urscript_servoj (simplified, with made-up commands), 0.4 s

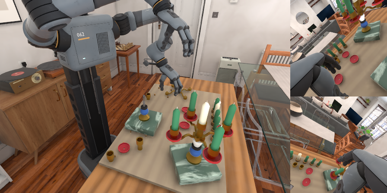R joints 104 36 -66 82 -107 90 -113, 553 85 404, 0 0 -100, 100 0 0, 96, tips 17 -13 122, 29 106 123, 6 107 125, -18 107 121. L joints 84 83 -93 128 -129 60 -94, 477 182 152, 1 -2 -100, -99 -12 -1, 68, tips 17 -5 124, 27 -89 125, 6 -89 125, -13 -40 66. Torso joints 742. Base. Camera 869 -441 567, -57 63 -53, 75 67 -1
right: servoj([1.8162, 0.6365, -1.1570, 1.4378, -1.8746, 1.5625, -1.9700])
right: rq_move(0)
right: set_thumb([0.017, -0.013, 0.122])
right: set_index([0.029, 0.106, 0.123])
right: set_middle([0.006, 0.107, 0.125])
right: set_ring([-0.018, 0.107, 0.121])
left: servoj([1.4680, 1.4522, -1.6302, 2.2344, -2.2549, 1.0390, -1.6424])
left: rq_move(75)
left: set_thumb([0.017, -0.005, 0.124])
left: set_index([0.027, -0.089, 0.125])
left: set_middle([0.006, -0.089, 0.125])
left: set_ring([-0.013, -0.040, 0.066])
set_torso([0.742])
set_base([0.000, 0.000, 0.0000])

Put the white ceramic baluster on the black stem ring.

right: servoj([1.8163, 0.6359, -1.1574, 1.4364, -1.8748, 1.5625, -1.9709])
left: servoj([1.4225, 1.6003, -1.6517, 2.0642, -2.1605, 0.8756, -1.8513])
left: rq_move(74)
left: set_index([0.028, -0.089, 0.125])
set_base([0.000, 0.000, -0.0004])
